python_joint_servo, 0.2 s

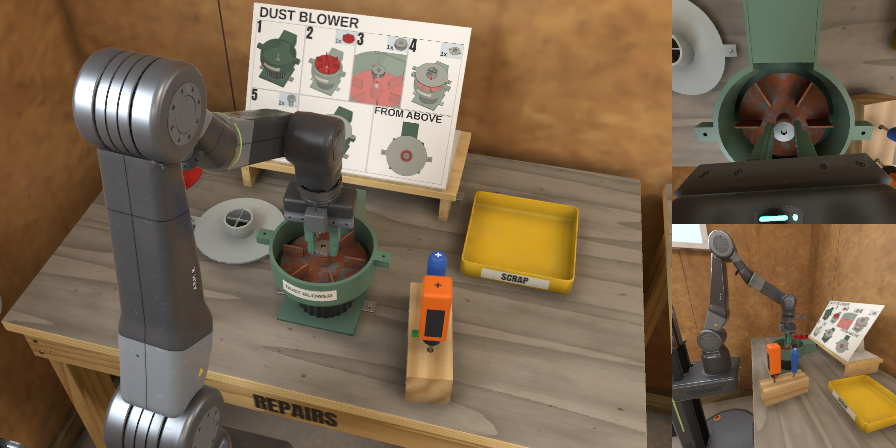R joints 4 22 100 0 58 -9, 448 -94 136, 0 0 -100, 8 -100 0, 27. Torso joints 437. Base. Camera -324 -365 997, 68 22 -70, 28 -96 -3
arm.servo_j([0.074, 0.384, 1.749, 0.001, 1.006, -0.157])
arm.gripper.move(0.027)
torso.move(0.437)
base.move(0.000, 0.000, 0.000)

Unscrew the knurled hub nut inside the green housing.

arm.servo_j([0.075, 0.385, 1.750, 0.002, 1.006, -0.621])
arm.gripper.move(0.000)
